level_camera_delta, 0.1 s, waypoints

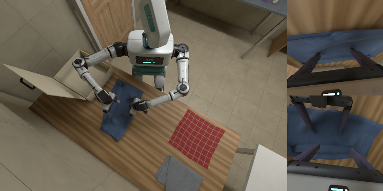R -258 1027 264, 4 100 -3, -37 -1 -93, 128. L -173 1092 287, -61 77 20, -31 0 -95, 128. Base. Camera 1119, -1 94 33, 100 1 0

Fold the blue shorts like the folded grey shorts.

R520533519502494502500 L501506500500500500500 B500500500
